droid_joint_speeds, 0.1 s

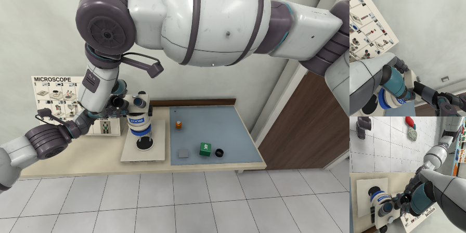R joints 128 22 -83 118 81 -71 -45, 601 155 1087, 71 1 -71, -49 72 -48, 26, tips 22 34 153, 34 81 155, 9 80 154. L joints 59 69 -47 120 35 0 127, 684 166 997, 16 -99 0, -98 -16 13, 75, tips 20 -19 156, 32 -110 157, 9 -118 154. Torso joints 398. Base. Head -3 43. Camera 231 -4 1354, 73 -4 -68, -5 -100 0

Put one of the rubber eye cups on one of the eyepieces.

[-0.01, 0.01, 0.00, 0.01, 0.00, 0.00, -0.01, 0.90, 0.000, 0.000, 0.000, 0.000, 0.000, 0.000, 0.000, 0.000, 0.000, 0.00, 0.00, 0.00, 0.00, 0.00, 0.00, 0.00, 0.49, 0.000, 0.000, 0.000, 0.000, 0.000, 0.000, 0.000, 0.000, 0.000, 0.000, 0.000, 0.000, 0.00, 0.00, 0.00]
